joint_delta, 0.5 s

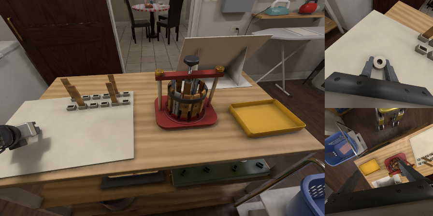R joints 168 27 -134 72 -30 115 -148, 341 -219 532, 0 0 -100, 0 100 0, 110. L joints 84 97 -120 111 -163 41 -87, 389 549 26, 60 40 -69, 55 -83 0, 30. Torso joints 475. Base. Head 5 44. Camera 122 7 462, 71 7 -70, 10 -100 0

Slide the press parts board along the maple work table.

R499498501497501501500500 L642638371562490500407471 B500500500 E501500
